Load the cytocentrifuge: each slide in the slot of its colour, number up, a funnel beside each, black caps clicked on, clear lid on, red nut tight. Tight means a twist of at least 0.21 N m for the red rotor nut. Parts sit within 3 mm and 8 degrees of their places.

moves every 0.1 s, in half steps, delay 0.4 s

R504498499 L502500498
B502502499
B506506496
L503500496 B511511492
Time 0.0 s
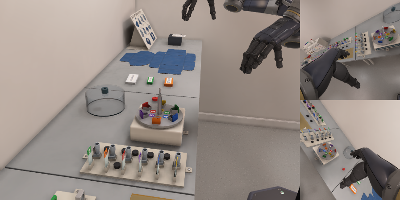C526 R552543529500600500403500476096t515488623i521606624m504606625r487607622l472604602e606533596 L583562435500600500597500524096t515512623i521394624m504394625r487393622l472396602e635551497

R499500492 B517517489
B524522485
B529527482
B534531479
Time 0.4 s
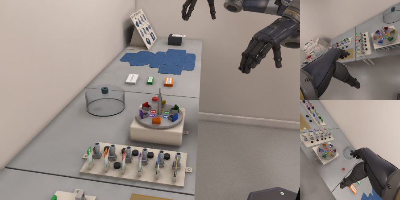C526 R552543529500600500403500476096t515488623i521606624m504606625r487607622l472604602e605533595 L581561435500600500597500524096t515512623i521394624m504394625r487393622l472396602e634551496

B538535476
B542539473
B544542471
B547544470
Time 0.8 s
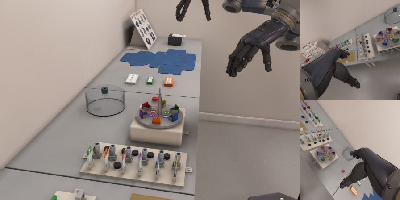C526 R544543522500600500402500481096t515488623i521606624m504606625r487607622l472604602e602533587 L569562427500600500598500519096t515512623i521394624m504394625r487393622l472396602e626551487

B549545469
B551546468
B552547467
L502498500 B552547467
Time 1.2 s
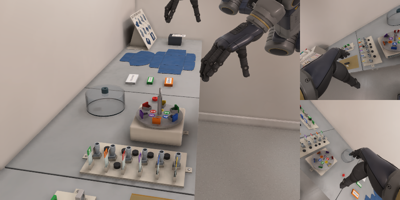C526 R532543514500600500401500490096t515488623i521606624m504606625r487607622l472604602e595533574 L549562417500600500599500511096t515512623i521394624m504394625r487393622l472396602e612551472

B550546468
B549545469
B547543470
B544541472
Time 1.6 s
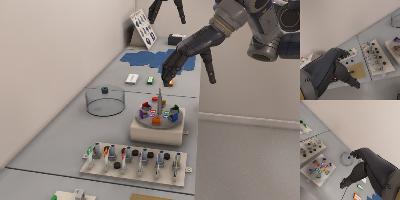C526 R516543505500600500400500499096t515488623i521606624m504606625r487607622l472604602e585533559 L523562407500600500600500501096t515512623i521394624m504394625r487393622l472396602e592551456

B540538475
B536534477
B531529479
B526525483
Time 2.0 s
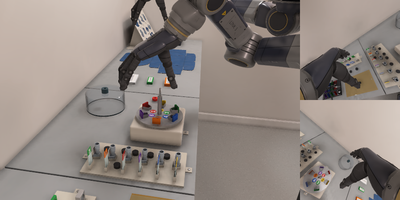C526 R500543498500600500400500509096t515488623i521606624m504606625r487607622l472604602e575533546 L498562400500600500600500491096t515512623i521394624m504394625r487393622l472396602e571551442

B521520487
B516515490
B510509493
hold
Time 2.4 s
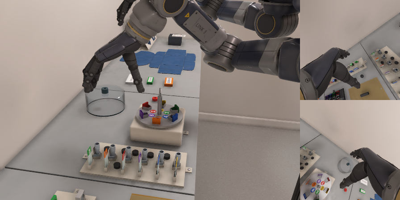C526 R489543494500600500401500516096t515488623i521606624m504606625r487607622l472604602e566533536 L480562396500600500599500484096t515512623i521394624m504394625r487393622l472396602e554551433

hold
hold
hold
hold
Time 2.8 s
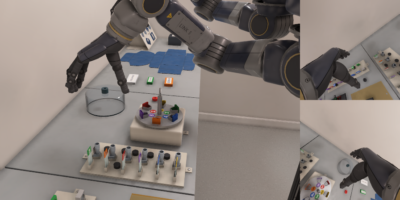C526 R484543493500600500402500518096t515488623i521606624m504606625r487607622l472604602e561533532 L472562395500600500598500482096t515512623i521394624m504394625r487393622l472396602e547551430

hold
hold
hold
hold
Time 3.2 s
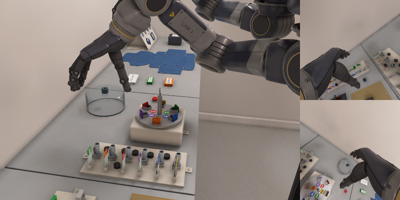C526 R485543494500600500402500518096t515488623i521606624m504606625r487607622l472604602e562533532 L474561396500600500598500482096t515512623i521394624m504394625r487393622l472396602e547551430

hold
Rr500499500
Ri501500500m501500500r500482501l500495503
Ri502500500r501452490l503467506
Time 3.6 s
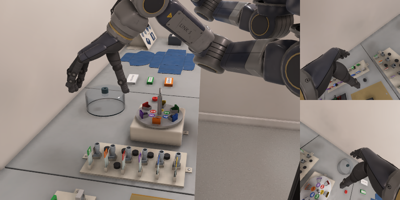C526 R484543493500600500402500518096t515488623i521606624m504606625r487607622l472604602e561533532 L473562396500600500598500482096t515512623i521394624m504394625r487393622l472396602e546551430

Ri502500500m502500500r502438461l507440489 L501500496
Rr502456449l507443460
Rl502471455
Rr501498481
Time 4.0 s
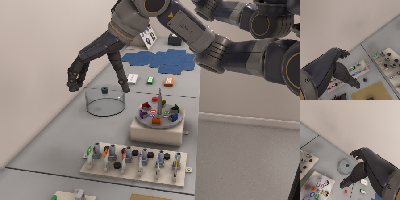C526 R485543494500600500402500518096t515488623i522605624m504606625r487595623l472601604e561533532 L473562396500600500598500482096t515512623i521394624m504394625r487393622l472396602e547551430

Rl500501489
R502502493t500503501i500494501m500497500r500500495l501500495
R511516476t500511501i500485501m500488500 L501500489
R521536454t500511501i501486501m500488500 L500500479
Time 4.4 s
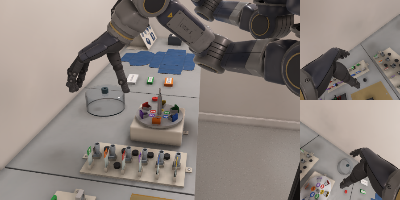C526 R485543494500600500402500518096t515488623i523606624m506606625r490540572l478538567e561533532 L473562396500600500598500482096t515512623i521394624m504394625r487393622l472396602e546551429

R530556434501502502500t500512500i501489500m500488500 L498498461
R537572422t500511500i500489500m500488500 L497498444
R539578417t500513500i500489500m500488500e487534491 L495500428
R538578419501502502500t500513500i500489500m500488500e484528488 L494500418
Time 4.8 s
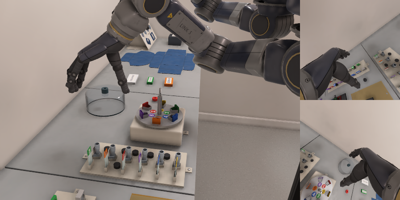C526 R486546490500600500402500518087t515495625i523594626m506599625r490540566l479539560e561534532 L473562395500600500598500482096t515512623i521394624m504394625r487393622l472396602e546551429

R538578419t500511500i500488500m500488500 L491498411
R538580419t500510500i500488500m500488500 L492500406e439476458
R539580421500500500500t500509500i500487500m500488500 L493500408
R539578421501502502500t500510500i500494500m500488500 L494498414e445472452
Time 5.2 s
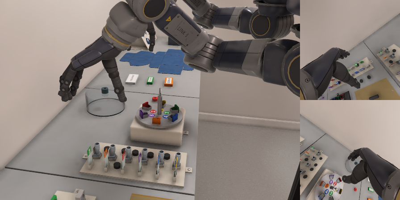C526 R494562474499600500402499520058t515509624i524581626m506584625r490540566l479539559e559542531 L472562382500600500598500482096t515512623i521394624m504394625r487393622l472396602e539550426

R537580422t500510500i500494500m500495500e455532455 L495500424e459460462
R537580422t500509500m500495500e455532449 L495500437e469468466
R539580423501502502500t501509498i499492498m500494498r500500499e455538441 L497498457
R539582423t500501500i500499500m500497500r500500501e457546434 L500498473
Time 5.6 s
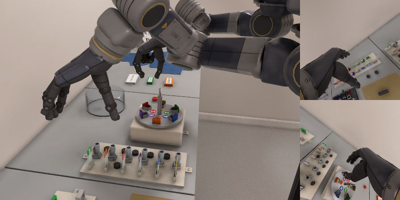C526 R502580457498600500402498520030t515522624i524566626m506569626r490540566l479539559e553549525 L470562362500600500598500482096t515512623i521394624m504394625r487393622l472396602e526545416

R537582424t501509497i499496498m500496498r500500499e463548428 L502498487
R537582424501502502500t502520493i499491497m500492496r500500497l500500498e468548422
R538582426t499499501i500502501m500501501r500501500l501500500e476550422
R536582428r500500501l500500501e487550423
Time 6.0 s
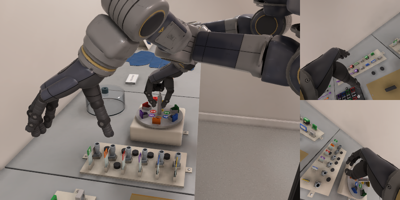C526 R510598440496600501402496522012t516533624i523559625m506561625r490540565l479539559e543557514 L469562350500600500598500482096t515512623i521394624m504394625r487393622l472396602e518538408

R532576436r500500502e495544430
R528568448501502502500t500495501e501538441
R518554469i500501500e505526467
R507540489498500501500e506514492
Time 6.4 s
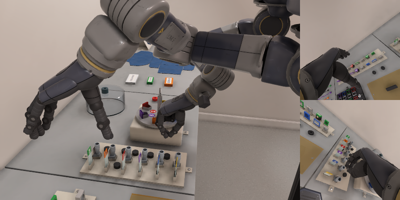C526 R518617424495600501403495523002t516541622i523557625m506558624r490540565l479539559e536568496 L469562349500600500598500482096t515512623i521394624m504394625r487393622l472396602e517538407

R502522499
hold
hold
hold
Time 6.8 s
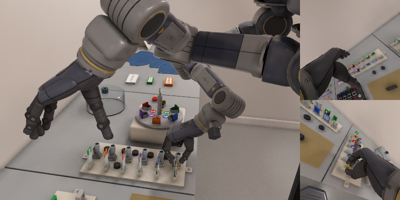C526 R523630414495600502403494524014t515533624i523561626m506561626r490540566l478539560e536576483 L469562349500600500598500482096t515512623i521394624m504394625r487393622l472396602e517538407

hold
hold
R502498501
L504498501
R502498501
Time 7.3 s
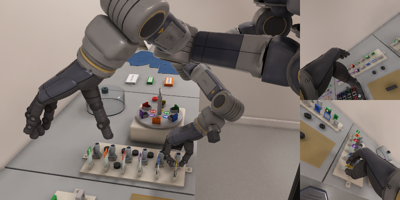C526 R523632414495600501403495523014t515532624i523562626m506561626r490540566l478539560e536577483 L469562349500600500598500482096t515512623i521394624m504394625r487393622l472396602e517538407

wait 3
Re521526506
Re543554510
Re555562508
Re559560503
Re562558498
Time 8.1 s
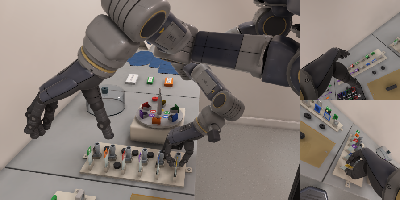C526 R523632415495600501403495523014t515532624i523562626m506561626r490540566l478539560e536577484 L469562349500600500598500482096t515512623i521394624m504394625r487393622l472396602e517538407

Re563554493
Re564550489
Re567546486
Re569542481
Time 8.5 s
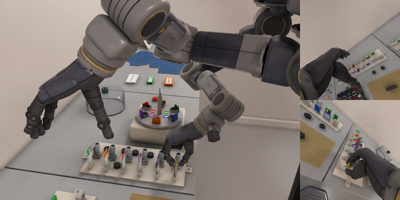C526 R523632415495600501403495523014t515532624i523562626m506561626r490540566l478539560e547590485 L469562349500600500598500482096t515512623i521394624m504394625r487393622l472396602e517538407

Rt500503500i500495500m500496500e566536477
Rt500505500i500494500m500494500e541522485
R502502499i500493499
Rt500505500i500493499m500494499
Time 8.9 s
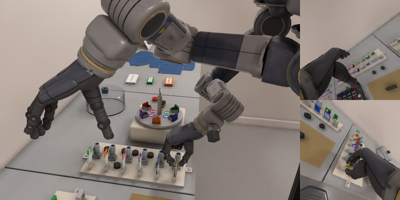C526 R523632415495600501403495523014t515532624i523562626m506561626r490540566l478539560e562601483 L469562349500600500598500482096t515512623i521394624m504394625r487393622l472396602e517538407

Rt500504500i500494500m500494500
Rt500504500m500496500
Rt500503499i500499499m500499499
Rt501508497i499498498m500498497r500500498l501500498
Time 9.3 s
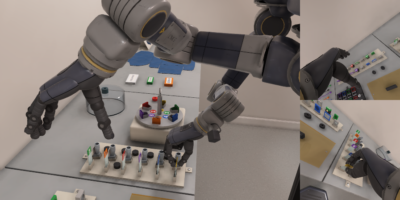C526 R523632415495600501403495523004t515536624i523556626m506556626r490540566l478539560e571606480 L470562349500600500598500482096t515512623i521394624m504394625r487393622l472396602e517538407

R502498501t501513495i499496497m500495496r500500497
R502482501l501500497
R504464501t501514495i499494497m499493498r500500497
R509452503500492500500r500500497l501500497
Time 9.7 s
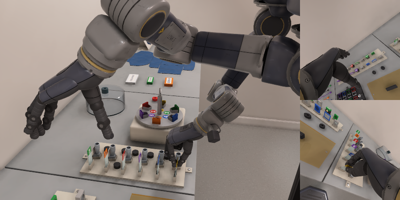C526 R523632415495600501403495523000t515538625i524552626m506553626r490540566l478539560e571606480 L469562349500600500598500482096t515512623i521394624m504394625r487393622l472396602e517538407

R516446512500482500500t501513496r500500497
R524438537500468500500i498493497r500500497l500500498
R527432561500458500500r500501497l500500498
R522442573500460500500
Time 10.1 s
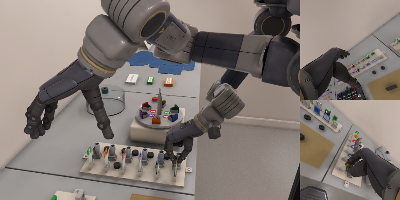C526 R523629415495600501403495523000t515540624i524552625m506553625r490540563l479539557e569605480 L469562349500600500598500482096t515512623i521394624m504394625r487393622l472396602e517538407

R517458574500464500500r500501498l500501498
R511468576500464500500
R507472584502462499500e561438617
R505476592502460499500r499501499l500501499e583422619
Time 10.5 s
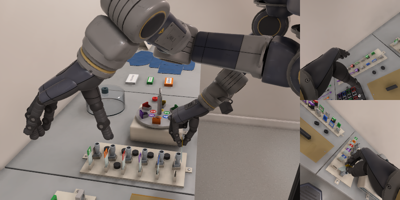C526 R527615422495600500400495501000t515540624i524552625m506552626r490540559l479539554e572604488 L469562349500600500598500482096t515512623i521394624m504394625r487393622l472396602e517538407

R505480597499458498500e605410604
R504482601499458498500e613404582
R499484605500456500500t502513495r500501499l500501499e602406559
R496486608500454500500e580422536
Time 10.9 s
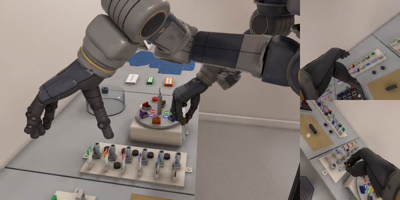C526 R529607439495600499404494473000t515540624i524552625m506552626r490541557l479540552e583595511 L469562349500600500598500482096t515512623i521394624m504394625r487393622l472396602e517538407

R492488609498452499500e550444520
R487490609498450499500
R484494610498448501500
R479498609500448500500
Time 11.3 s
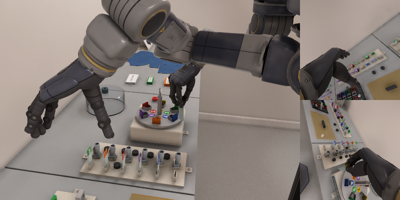C526 R529604462496600498418496443000t515540624i524552625m506552626r490542556l478541551e606575530 L470562349500600500598500482096t515512623i521394624m504394625r487393622l472396602e517538407

R473500602500450500500
R463504585500456500500e428476518
R463510562501466502500
R476520530503480501500
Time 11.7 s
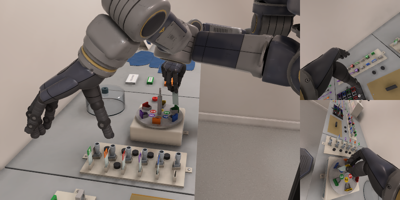C526 R526602487497600496444495418000t515540624i524552625m506552626r490542556l478542551e611566534 L469562349500600500598500482096t515512623i521394624m504394625r487393622l472396602e517538407

R491522505502492499500
R499512496
hold
hold
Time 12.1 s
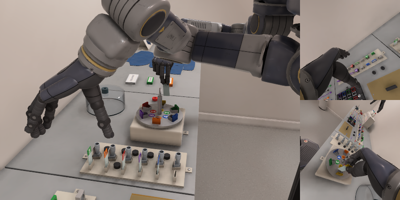C526 R518603506498600494473494404000t515540624i524552625m506552626r490542556l478542551e598562537 L469562350500600500598500482096t515512623i521394624m504394625r487393622l472396602e517538407

hold
R501500497
hold
Ri497492497m500493496r500501500
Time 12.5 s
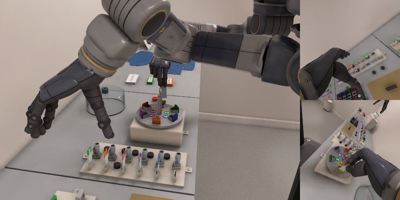C526 R516606507499600494476494403000t515540624i524552625m506552626r490542556l478542551e595563537 L470562349500600500598500482096t515512623i521394624m504394625r487393622l472396602e517538407

R503498495
hold
hold
R501500498500486506500
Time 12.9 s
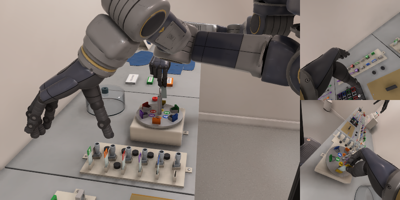C526 R516606507499600495476495403000t515540624i524552625m506552626r490542556l478542551e595563537 L469562349500600500598500482096t515512623i521394624m504394625r487393622l472396602e517538407

R501502496502474512500
R501506496501482510500
R501510498
R502512499
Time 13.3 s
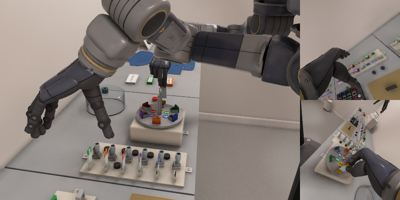C526 R516606506499600495476495403000t515540624i523552625m506552625r490543556l478542551e595563536 L469562349500600500598500482096t515512623i521394624m504394625r487393622l472396602e517538407

R501514498e498498501
R501518498
R501520498
R501520498
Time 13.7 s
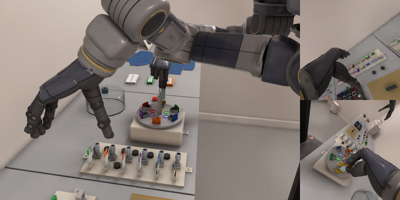C526 R516608506493600494489494401000t515540624i523552625m506552625r490543556l478542551e594565536 L469562349500600500598500482096t515512623i521394624m504394625r487393622l472396602e517538407

R501520498
R501514498
R501508498
hold
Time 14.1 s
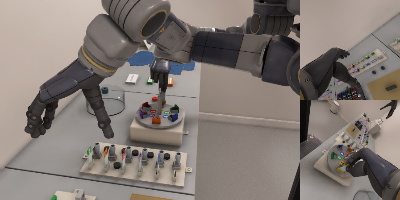C526 R516612506494600494488494401000t515540624i523552625m506552625r490543556l478542551e594566535 L469562349500600500598500482096t515512623i521394624m504394625r487393622l472396602e517538407

hold
hold
R501500497t501510497i499494498m499496498
Rt500503499i500498499m500499499
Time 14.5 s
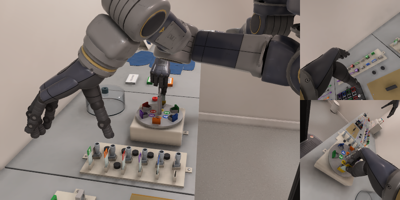C526 R516615506493600494488494401000t516540624i523552626m506551625r490543556l478542551e594567535 L469562349500600500598500482096t515512623i521394624m504394625r487393622l472396602e517538407

R502498499t500499500i500501500m500501500
R501496497t500498500i500502500m500502500
R501478498500496500500t500497500i500503500m500503500
R500456494500490500500t500496500i500504500m500504500
R500434481501480498500t500494500i500507500m500508500r500498504l501498504e469460514
R499422463501468498500t500496500r500499503l500499503e454454512
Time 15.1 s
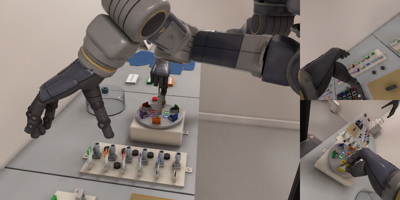C526 R516615506493600494488494401000t515539624i524553626m506552625r490543556l478542551e594567535 L469562349500600500598500482096t515512623i521394624m504394625r487393622l472396602e517538407

R496432432500460500500m500504500r500498507l501498506e439464504
R493454404499458498500r500500504l500499503e427476495
R491478390501456498500r500500504l500500503e416488484
R490498386501456498500r500500502l500500502e408496474
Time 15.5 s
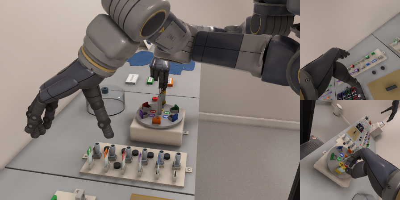C526 R516607505495600494497494400008t515534624i524558626m506557625r490542557l478541552e591563536 L469562350500600500598500482096t515512623i521394624m504394625r487393622l472396602e517538407

R492516385501456498500r500500502e408500466
R492524387500456500500e406508454
R491532390500456500500r500499501l501500501e408508445
R492538392500456500500r500499501e406510433
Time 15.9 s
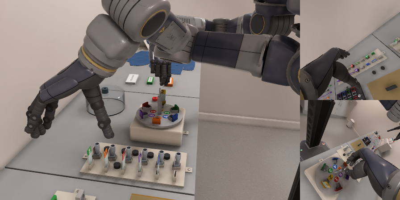C526 R514596486498600493528494404014t515532624i524561626m506561625r490541563l478540557e576557535 L469562349500600500598500482096t515512623i521394624m504394625r487393622l472396602e517538407

R492542392502456499500r500499501e409510421
R492546394502456499500e414510409
R493550395500456500500e424510402
R494554399500456500500e431510391
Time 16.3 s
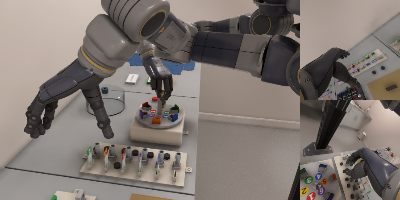C526 R512601462501600494558495419014t515532624i524561626m506561625r490541565l478539558e556558525 L469562349500600500598500482096t515512623i521394624m504394625r487393622l472396602e517538407

R493558404500456500500e441510382
R495562409502458501500e452510377
R497558430502466501500e470510394
R499552456501474502500
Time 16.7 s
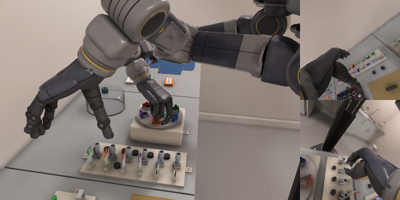C526 R511612438504600496582495443014t515532624i524561626m506561625r490540566l479540559e538560506 L469562349500600500598500482096t515512623i521394624m504394625r487393622l472396602e517538407

R500544481498486501500
R503534497
R503518501
hold
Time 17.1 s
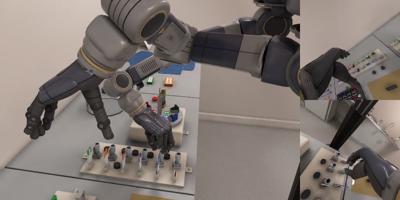C526 R509625419505600499595495471014t515532624i524561626m506561625r490540566l479540559e528562480 L469562349500600500598500482096t515512623i521394624m504394625r487393622l472396602e517538407

R503498501
hold
hold
hold
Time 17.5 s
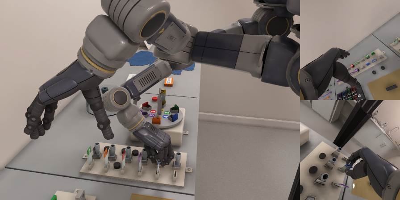C526 R509633417506600499597494477014t515532624i524561626m506561625r490540566l479540559e528565474 L469562349500600500598500482096t515512623i521394624m504394625r487393622l472396602e517538407

R503498503
hold
R503498503
hold
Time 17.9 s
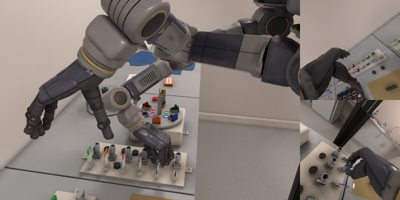C526 R509633417505600499597495477014t515532624i524561626m506561625r490540566l479540559e528565474 L469562349500600500598500482096t515512623i521394624m504394625r487393622l472396602e517538407

hold
hold
R506500498t500505500i500494500m500495500
hold
